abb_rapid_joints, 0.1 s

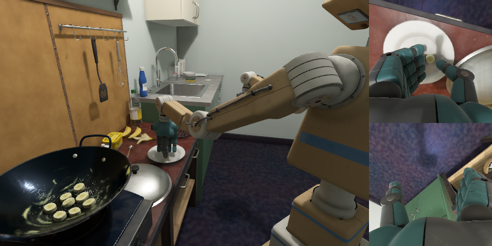R joints 52 14 60 16 -109 -82, 661 -243 846, 0 0 -100, 0 100 0, 156, tips 0 -96 181, 43 93 184, 14 93 184, -14 93 184, -43 93 184. L joints 50 19 47 -161 95 148, 670 320 771, 1 0 -100, -85 53 -1, 28, tips 0 28 180, 43 -26 184, 14 -26 184, -14 -26 184, -43 -26 184. Torso joints 484. Camera -201 728 1317, 79 -48 -37, -52 -86 0
T_ROB_R: MoveAbsJ [52.2,14.3,60.1,16.1,-109.0,-81.8], vmax, fine, tool0;
T_ROB_R: g_MoveTo 156.4;
T_ROB_R: Set_thumb [0.0,-95.8,180.6];
T_ROB_R: Set_index [42.7,92.9,183.7];
T_ROB_R: Set_middle [14.2,92.9,183.7];
T_ROB_R: Set_ring [-14.2,92.9,183.7];
T_ROB_R: Set_little [-42.7,92.9,183.7];
T_ROB_L: MoveAbsJ [50.5,19.5,46.8,-161.4,94.8,148.4], vmax, fine, tool0;
T_ROB_L: g_MoveTo 28.2;
T_ROB_L: Set_thumb [0.0,28.2,180.0];
T_ROB_L: Set_index [42.7,-25.8,183.8];
T_ROB_L: Set_middle [14.2,-25.8,183.8];
T_ROB_L: Set_ring [-14.2,-25.8,183.8];
T_ROB_L: Set_little [-42.7,-25.8,183.8];
Set_torso [483.8];

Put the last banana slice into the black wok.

T_ROB_L: MoveAbsJ [50.8,19.4,45.3,-161.0,93.5,148.8], vmax, fine, tool0;
T_ROB_L: g_MoveTo 29.0;
T_ROB_L: Set_thumb [0.0,28.3,179.9];
T_ROB_L: Set_index [42.7,-25.3,183.8];
T_ROB_L: Set_middle [14.2,-25.4,183.0];
T_ROB_L: Set_ring [-14.2,-25.4,183.0];
T_ROB_L: Set_little [-42.7,-25.4,183.0];
